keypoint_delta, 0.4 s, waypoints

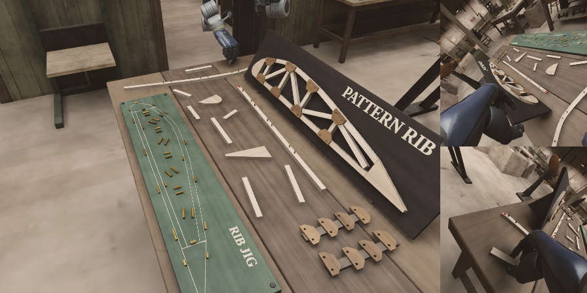R 35 643 1448, 0 100 0, 70 0 -71, 1, tips 15 35 125, 16 60 125, 6 44 73, -10 40 65, -22 39 59. L 139 392 1341, 1 100 0, -8 0 100, 19, tips 15 -22 124, 16 -68 125, 6 -44 74, -10 -40 66, -21 -39 59. Base. Camera 659, -1 62 78, 100 2 0

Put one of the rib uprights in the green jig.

R500470500503500497497500503t502518493i503485495m500500496r500500496l501501496 L501500500500501495498500504t500497500i500499500m500500500r500500499l500500501 B500499500
